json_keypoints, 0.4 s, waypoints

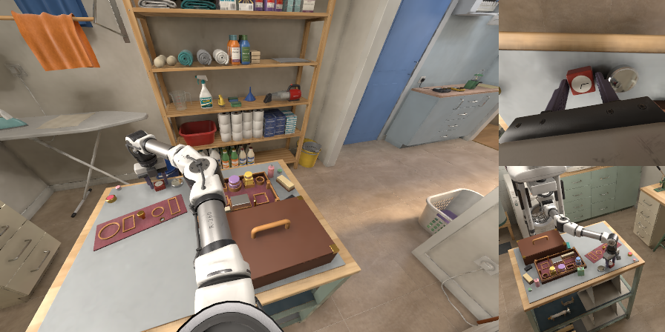R 882 236 33, 0 0 -100, 25 -97 0, 51. Base. Camera 253 -22 569, 76 -20 -62, -26 -97 0
{"arm": {"points": [882.4, 235.3, 153.4, 873.6, 269.9, 33.6, 891.0, 201.5, 33.3]}, "base": [0.0, 0.0, 0.000]}

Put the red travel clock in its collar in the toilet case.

{"arm": {"points": [882.3, 235.3, 164.5, 876.0, 261.2, 44.5, 888.5, 210.2, 44.4]}, "base": [0.0, -0.2, 0.000]}
